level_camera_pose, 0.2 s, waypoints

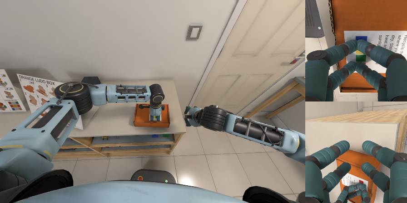R 200 484 279, 1 85 53, -3 53 -85, 16, tips 19 -16 131, 19 16 131, -19 15 131, -19 -16 131. L 15 564 317, 0 100 0, 3 0 100, 0, tips 19 6 129, 19 -4 129, -19 -6 130, -19 4 130. Base. Head 4 52. Camera 1446, 0 79 62, 100 0 0
R550621320501585553497553415016t500500500i500500500m500500500r500500500 L504641329500600500503500600000t500500500i500500500m500500500r500500500 B500500500 E500500

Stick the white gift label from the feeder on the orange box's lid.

R550621320501585553497553415017 L504640329500600500503500600000t500498499i500504498m500506497r500495497
